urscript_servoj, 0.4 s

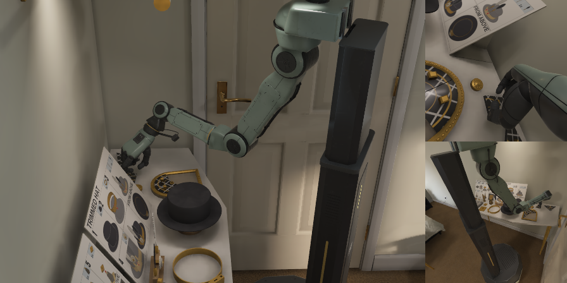R joints 9 21 77 38 -79 -79, 669 40 47, 19 1 -98, 39 92 8, 10, tips 22 36 129, 23 77 131, 8 52 90, -13 48 80. Torso joints 688. Base. Camera -351 1535 1307, 35 -77 -53, -91 -42 0
servoj([0.1568, 0.3599, 1.3523, 0.6689, -1.3821, -1.3875])
rq_move(233)
set_thumb([0.022, 0.036, 0.129])
set_index([0.023, 0.077, 0.131])
set_middle([0.008, 0.052, 0.090])
set_ring([-0.013, 0.048, 0.080])
set_torso([0.688])
set_base([0.000, 0.000, 0.0000])

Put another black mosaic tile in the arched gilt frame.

servoj([0.1484, 0.5898, 0.9602, 0.7243, -1.4434, -1.6502])
set_thumb([0.023, 0.035, 0.129])
set_index([0.024, 0.078, 0.130])
set_middle([0.008, 0.053, 0.090])
set_ring([-0.013, 0.048, 0.079])
set_base([0.000, 0.000, 0.0005])
